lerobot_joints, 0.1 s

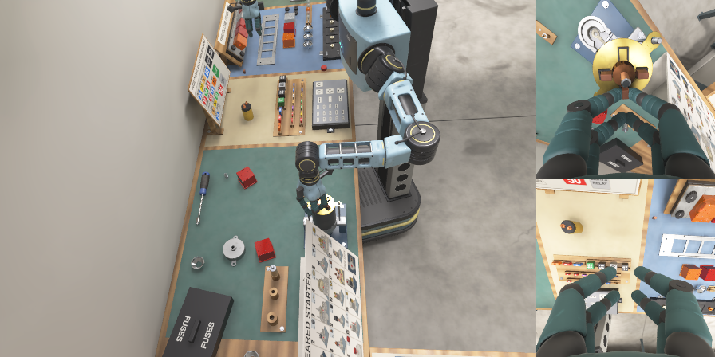R joints 97 80 -81 116 -82 104 -41, 400 -345 1082, 0 0 -100, -21 -98 0, 22, tips 19 -19 131, 19 19 131, -19 16 131, -19 -16 131. L joints 122 96 -122 110 -101 91 132, 386 494 982, 4 14 -99, -47 88 10, 2, tips 19 8 131, 19 -10 131, -19 -5 130, -19 5 130. Torso joints 724. Base. Camera 487 1196 2124, 1 -60 -80, -97 20 -16
{"right_j1.pos": 97.1, "right_j2.pos": 79.6, "right_j3.pos": -80.9, "right_j4.pos": 115.6, "right_j5.pos": -81.8, "right_j6.pos": 103.6, "right_j7.pos": -41.0, "right_grip.pos": 20, "right_thumb_x.pos": 18.6, "right_thumb_y.pos": -19.0, "right_thumb_z.pos": 130.8, "right_index_x.pos": 18.6, "right_index_y.pos": 19.0, "right_index_z.pos": 130.7, "right_middle_x.pos": -18.6, "right_middle_y.pos": 15.7, "right_middle_z.pos": 131.0, "right_ring_x.pos": -18.6, "right_ring_y.pos": -15.8, "right_ring_z.pos": 130.6, "left_j1.pos": 122.2, "left_j2.pos": 96.1, "left_j3.pos": -122.0, "left_j4.pos": 109.6, "left_j5.pos": -101.3, "left_j6.pos": 90.9, "left_j7.pos": 131.8, "left_grip.pos": 2, "left_thumb_x.pos": 19.0, "left_thumb_y.pos": 8.4, "left_thumb_z.pos": 131.3, "left_index_x.pos": 18.6, "left_index_y.pos": -9.7, "left_index_z.pos": 130.5, "left_middle_x.pos": -18.6, "left_middle_y.pos": -5.1, "left_middle_z.pos": 129.9, "left_ring_x.pos": -18.6, "left_ring_y.pos": 5.4, "left_ring_z.pos": 129.8, "t1.pos": 723.6, "forward.pos": 0.0, "left.pos": 0.0, "turn_left.pos": 0.0}

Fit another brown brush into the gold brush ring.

{"right_j1.pos": 97.1, "right_j2.pos": 79.6, "right_j3.pos": -80.9, "right_j4.pos": 115.6, "right_j5.pos": -81.8, "right_j6.pos": 103.6, "right_j7.pos": -41.0, "right_grip.pos": 20, "right_thumb_x.pos": 18.6, "right_thumb_y.pos": -19.2, "right_thumb_z.pos": 130.9, "right_index_x.pos": 18.6, "right_index_y.pos": 19.3, "right_index_z.pos": 130.8, "right_middle_x.pos": -18.6, "right_middle_y.pos": 15.5, "right_middle_z.pos": 131.1, "right_ring_x.pos": -18.6, "right_ring_y.pos": -15.8, "right_ring_z.pos": 130.8, "left_j1.pos": 121.9, "left_j2.pos": 96.1, "left_j3.pos": -122.3, "left_j4.pos": 109.5, "left_j5.pos": -101.5, "left_j6.pos": 90.2, "left_j7.pos": 131.9, "left_grip.pos": 0, "left_thumb_x.pos": 18.8, "left_thumb_y.pos": -7.1, "left_thumb_z.pos": 124.2, "left_index_x.pos": 18.6, "left_index_y.pos": 11.7, "left_index_z.pos": 119.3, "left_middle_x.pos": -18.6, "left_middle_y.pos": 13.8, "left_middle_z.pos": 118.7, "left_ring_x.pos": -18.6, "left_ring_y.pos": -13.4, "left_ring_z.pos": 118.7, "t1.pos": 723.6, "forward.pos": 0.0, "left.pos": -0.1, "turn_left.pos": 0.0}
